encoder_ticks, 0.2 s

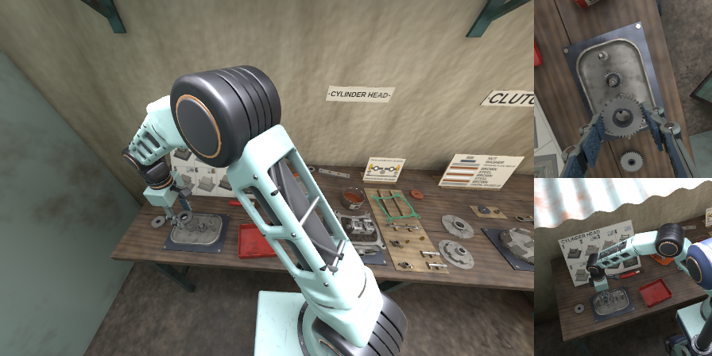R joints -50 38 11 90 -8 53 -23, 326 461 127, 1 1 -100, -100 6 -1, 55. Torso joints 388. Base. Camera 0 139 684, 69 4 -73, 5 -100 0
1484,2476,2172,3068,1952,2652,1783,55,388,0,0,2048

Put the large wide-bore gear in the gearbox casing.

1485,2490,2170,3065,1949,2641,1782,46,388,0,0,2048
